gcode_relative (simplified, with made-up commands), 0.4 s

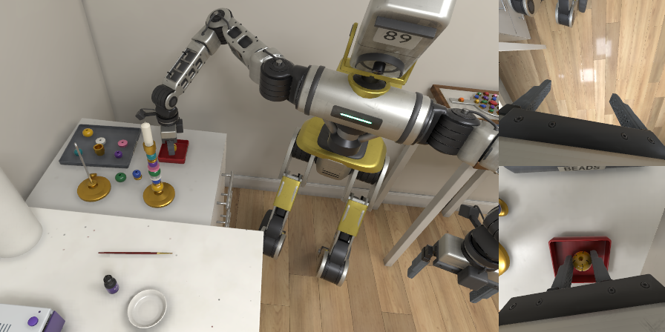R 122 -535 24, -1 0 -100, -84 -54 1, 32. L 373 265 218, 0 0 -100, 0 100 0, 110. Base. Camera 789 -37 819, -65 -21 -73, -38 92 8

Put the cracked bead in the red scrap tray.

T1 G91 G1 X0.1 Y0.0 Z0.6 A0.0 B0.0 C0.0 S46.4
